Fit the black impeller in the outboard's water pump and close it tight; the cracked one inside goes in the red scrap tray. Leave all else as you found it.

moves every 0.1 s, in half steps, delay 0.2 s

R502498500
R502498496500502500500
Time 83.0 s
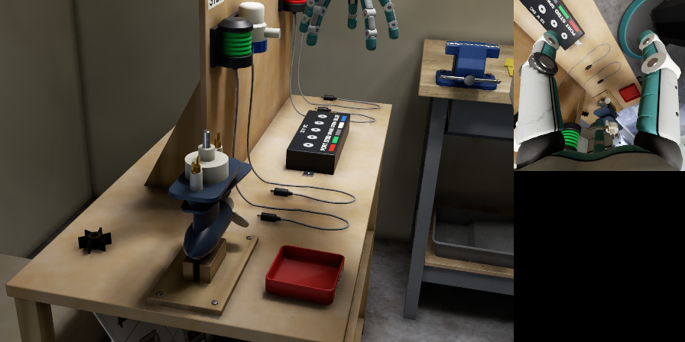C525 R543565553500600500474500403158t500410647i585472647m553573647r447573647l415472647e600449488

R499500488500508500500
R495500476500516500500
R492500464500524500500
R490498454500530500500
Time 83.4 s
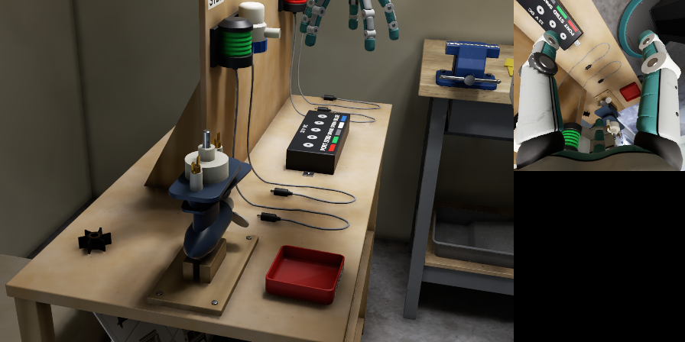C525 R542565550500600500468500405158t500410647i585472647m553573647r447573647l415472647e600448487

R490498448500534500500
R488498447500536500500
R488500447500536502500
R488500447500536502500
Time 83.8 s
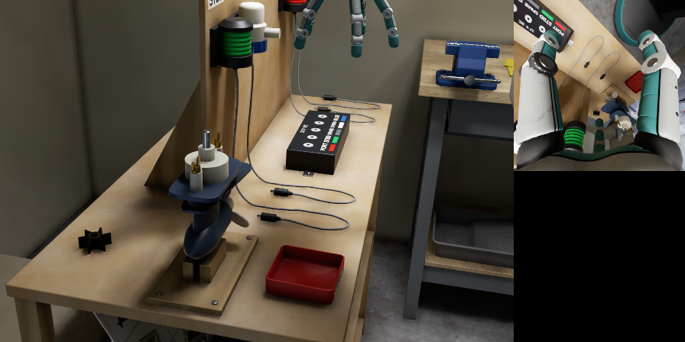C525 R539565540501600500445501416158t500410647i585472647m553573647r447573647l415472647e602447482

R488498447498536500500
R486498447498536500500
R486500449500536500500
R486500449500536500500
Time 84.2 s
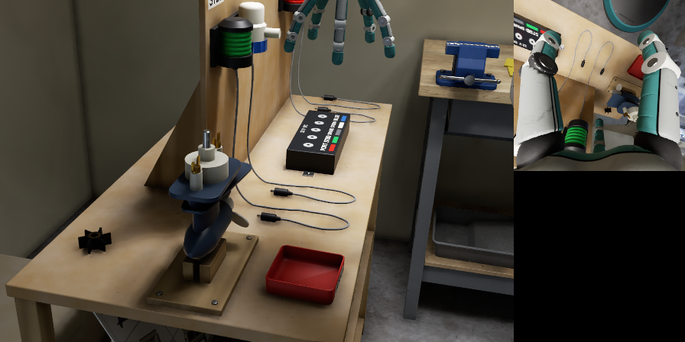C525 R536565528500600500424500435158t500410647i585472647m553573647r447573647l415472647e604446477

R486500449498536500500
R486500449498536500500
R486500449500536502500
R486498451500534502500
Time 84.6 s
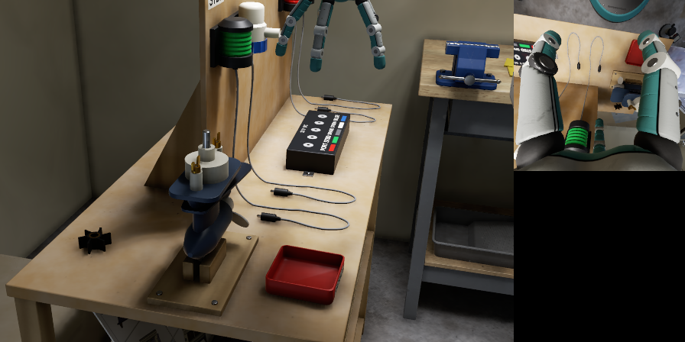C525 R532566516501600500409501458158t500410647i585472647m553573647r447573647l415472647e605445474

R486498455498532500500
R488500464498524500500
R491500478498516500500
R498498490500508500500
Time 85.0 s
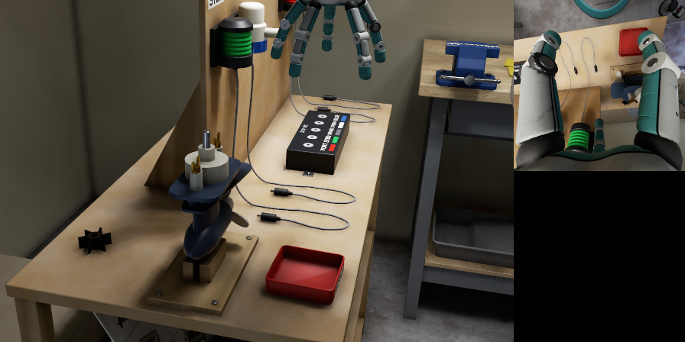C525 R529566506500600500402500480158t500410647i585472647m553573647r447573647l415472647e605445472

hold
hold
R502500502
hold
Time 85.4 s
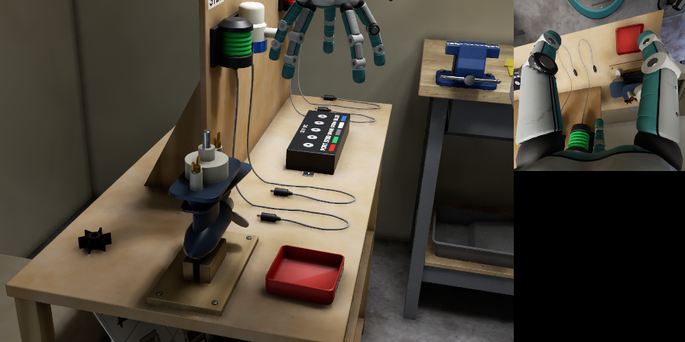C525 R528566505500600500401500484158t500410647i585472647m553573647r447573647l415472647e605445471

hold
R504498502
hold
hold
hold
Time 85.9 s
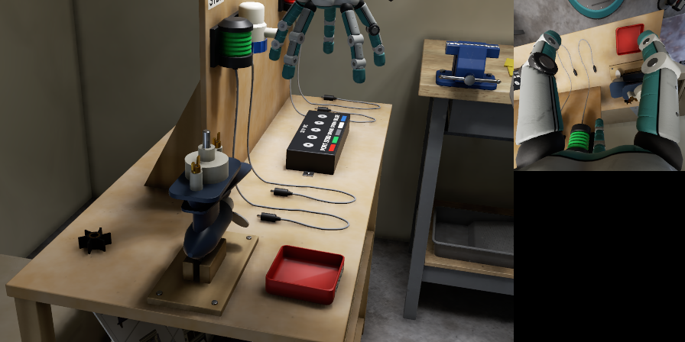C525 R528566505500600500401500484158t500410647i585472647m553573647r447573647l415472647e605445471

Ri502499499l498499499
Ri510497495l490497495
Ri519494489l481494489
Ri518494489l482494489
Ri516495489l484495489
Ri513496490l487496490
hold
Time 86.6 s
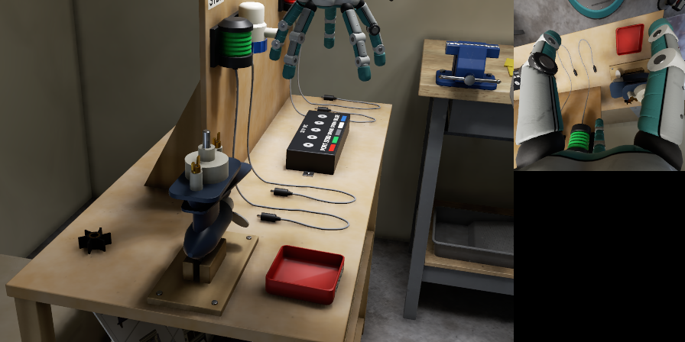C525 R528566505500600500401500484158t500410647i602467637m553573647r447573647l398467637e605445471

hold
hold
R504498504
R506498506 B501502500
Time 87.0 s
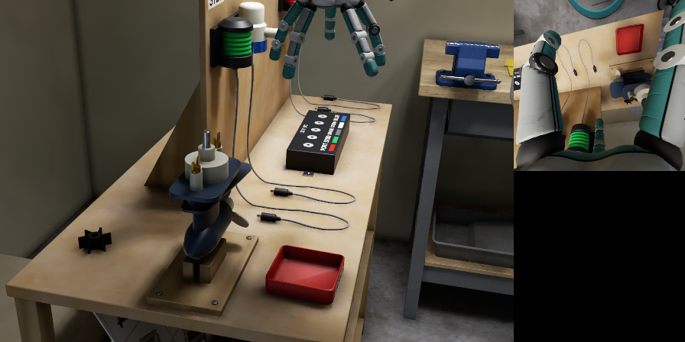C525 R528566505500600500401500484158t500410647i613463629m553573647r447573647l387463629e605445471

R508500510 B502505500
R511500512 B504507500
R515498513 B505509500
R517498517 B505510500
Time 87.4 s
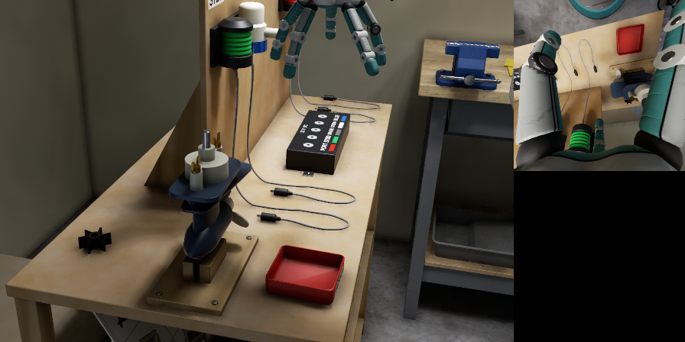C525 R529566505500600500401500484158t500410647i613463629m553573647r447573647l387463629e604445470

R519500519 B506512500
R521498521 B507513500
R521498523 B507513500
R521498523 B506513500
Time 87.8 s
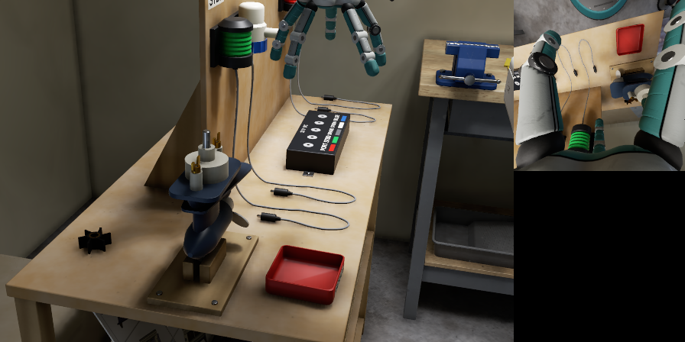C525 R529566505500600500401500484158t500410647i613463629m553573647r447573647l387463629e602445466

R521500525 B506513500
R521500521 B507513500
R519500519 B506512500
R517498517 B505510499
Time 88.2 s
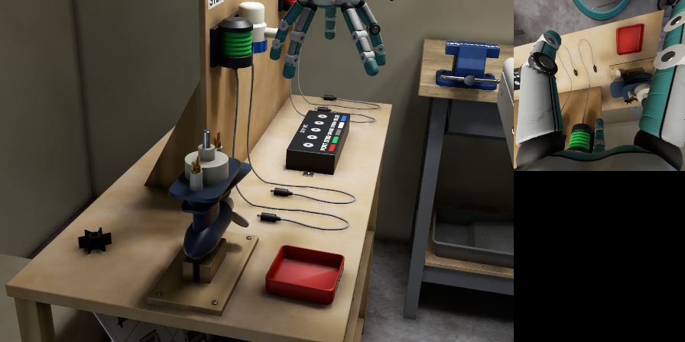C525 R529566505500600500401500484158t500410647i613463629m553573647r447573647l387463629e599444461

R517498517 B504508499
R515498513 B504506500
R508498510 B503505500
R504498506
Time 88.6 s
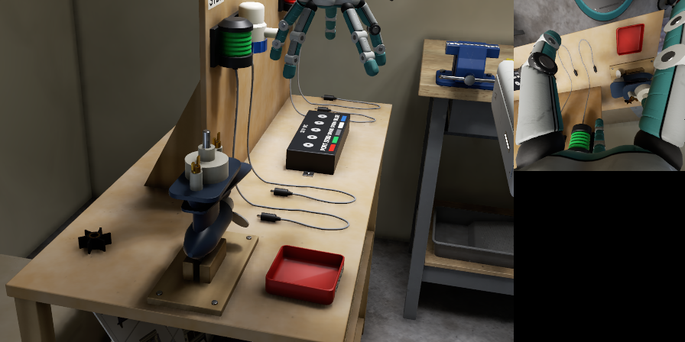C525 R529566505500600500401500484158t500410647i613463629m553573647r447573647l387463629e597444458

hold
hold
R496500492500504500500t500502500m499499500r501499500
R481504479500510500500t500505500m497496500r503496500
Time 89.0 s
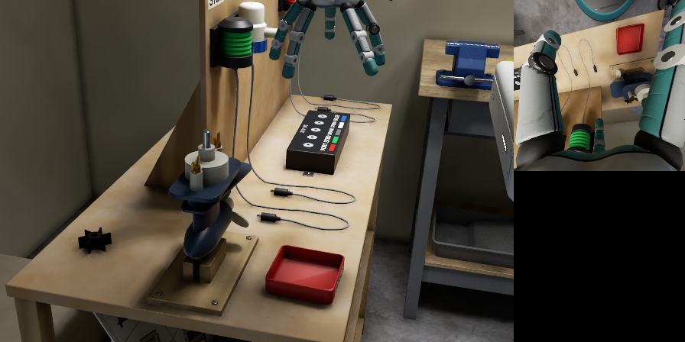C525 R529565505500600500401500484158t500410647i613463629m553573647r447573647l387463629e597444458

R462510466500520500500t500508500m495493500r505493500
R448512456500528500500t500510500m494492500r506492500
R442514459500532500500t500510500m494491500r506491500
R443514469500536502500t500508500m494491500r506491500
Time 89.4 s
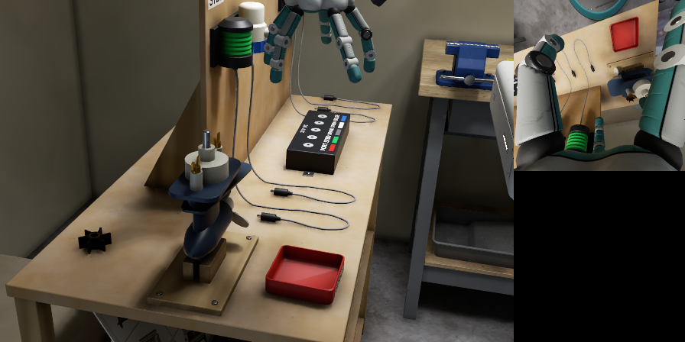C525 R521567498501600501400501498147t500418647i613463629m548566647r452566647l387463629e593445459

R445514478498538502500t500506500m494491500r506491500
R447512484498536502500t500505500m494491500r506491500
R450512490500536502500t500506500m493491500r507491500
R450512494500538502500t500507500m493491500r507491500
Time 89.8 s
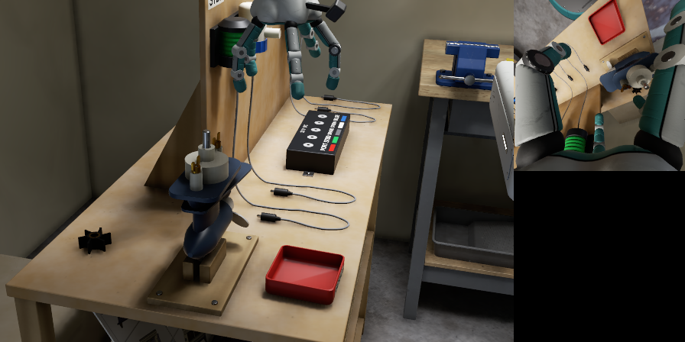C525 R508571493501600500403501526124t500428647i613463629m541556647r459556647l387463629e583447461

R446514498498536502500t500508500m493491500r507491500
R442516505498536500500t500508500m493491500r507491500
R439520513500536500500t500508500m493491500r507491500
R437522517500532502500t500508500m493490500r507491500
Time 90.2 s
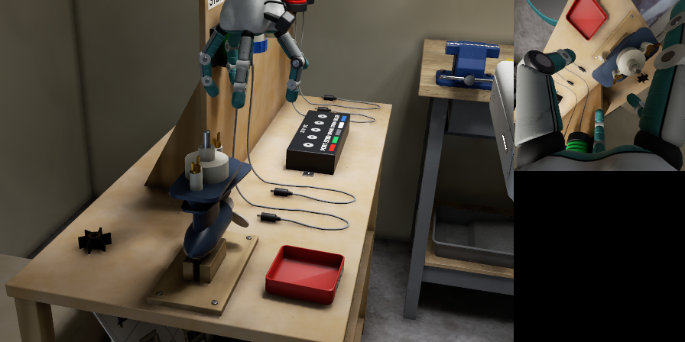C525 R495574492501600500415501552101t500436647i613463629m533545647r467545647l387463629e572452464

R449518518500524502500t500508500m493490500r507490500
R465516518500516502500t500509500m493490500r507490500
R483512513500510502500t500510500m493490500r507490500
R494508506t500511500m496495500r503495500
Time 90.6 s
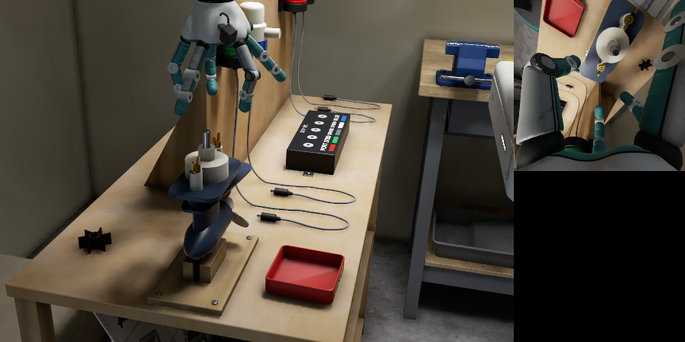C525 R483579496501600500426501568076t500446647i613463629m525534647r475534647l387463629e562458467

Rt500511500m496495500r504495500
Rt500511500
Rt500508500
Rt500509497i498501502m495493497r505493497l502501502
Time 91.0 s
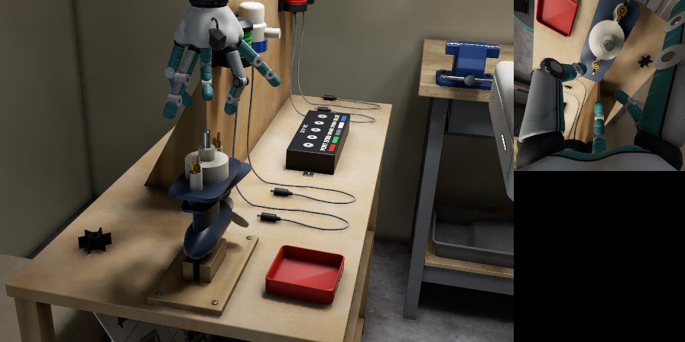C525 R482580496500600500428500569057t500459647i613463629m520528647r480528647l387463629e561459468

R502498502500502500500t500502500i499500500m500500499r500500499l501500500
Rt500501500i499500500m500500499r500500499l501500500
Rt500501501i501500499m502503501r498503501l499500499
hold
